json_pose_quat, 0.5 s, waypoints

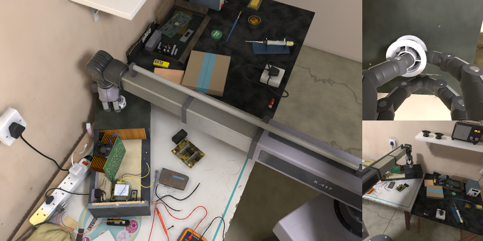R 826 404 899, 6 -3 -100, -88 48 -7, 8, tips 18 -14 146, 18 10 146, -18 4 146, -18 -6 145. Camera 24 587 2032, 46 -27 -85, -53 -85 -2
{"arm": {"position": [0.826, 0.404, 0.899], "rotation": [0.018, -0.511, 0.859, -0.028], "gripper": 0.008, "thumb": [0.018, -0.014, 0.146], "index": [0.018, 0.010, 0.146], "middle": [-0.018, 0.004, 0.146], "ring": [-0.018, -0.006, 0.145]}}

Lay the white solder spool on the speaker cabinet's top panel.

{"arm": {"position": [0.826, 0.404, 0.889], "rotation": [0.020, -0.509, 0.860, -0.031], "gripper": 0.000, "thumb": [0.018, 0.006, 0.136], "index": [0.018, -0.016, 0.132], "middle": [-0.018, -0.023, 0.128], "ring": [-0.018, 0.020, 0.130]}}
